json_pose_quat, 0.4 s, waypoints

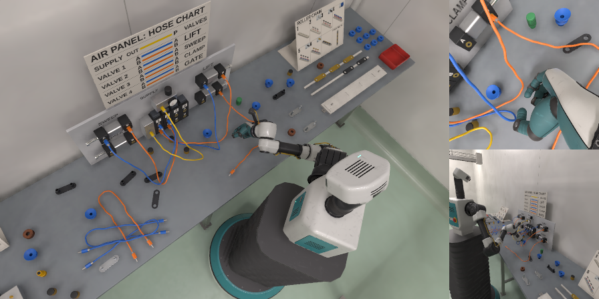R 395 -345 991, 67 41 -62, 1 -83 -55, 11, tips 18 29 106, 17 66 107, 7 44 75, -10 40 66, -22 40 59. Base. Camera 302 382 2301, 7 -43 -90, -92 -38 11
{"arm": {"position": [0.395, -0.345, 0.991], "rotation": [0.270, -0.894, 0.099, -0.343], "gripper": 0.011, "thumb": [0.018, 0.029, 0.106], "index": [0.017, 0.066, 0.107], "middle": [0.007, 0.044, 0.075], "ring": [-0.010, 0.040, 0.066], "little": [-0.022, 0.040, 0.059]}, "base": [0.000, 0.000, 0.000]}

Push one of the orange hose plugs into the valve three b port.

{"arm": {"position": [0.369, -0.306, 0.974], "rotation": [0.242, -0.913, -0.135, -0.299], "thumb": [0.018, 0.028, 0.107], "index": [0.018, 0.066, 0.107]}}
